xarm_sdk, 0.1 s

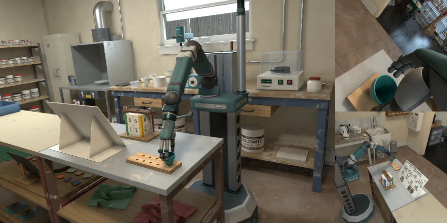R 731 129 892, 0 -3 -100, 98 21 -1, 73, tips 15 3 125, 24 91 126, 6 91 125. Base. Camera 1557 727 1346, -79 -56 -26, -56 83 -8
arm.set_servo_cartesian([730.6, 128.6, 891.9, -179.4, 1.7, 102.0])
arm.set_gripper_position(645)
arm.move_thumb(15.1, 2.9, 124.7)
arm.move_index(24.2, 90.7, 125.5)
arm.move_middle(6.2, 90.8, 125.1)
base.move(0.0, 0.0, 0.0)

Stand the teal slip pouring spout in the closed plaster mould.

arm.set_servo_cartesian([730.6, 128.8, 883.1, -179.4, 1.6, 102.0])
arm.set_gripper_position(649)
arm.move_thumb(15.1, 3.1, 124.7)
arm.move_index(24.2, 90.3, 125.5)
arm.move_middle(6.1, 90.4, 125.1)
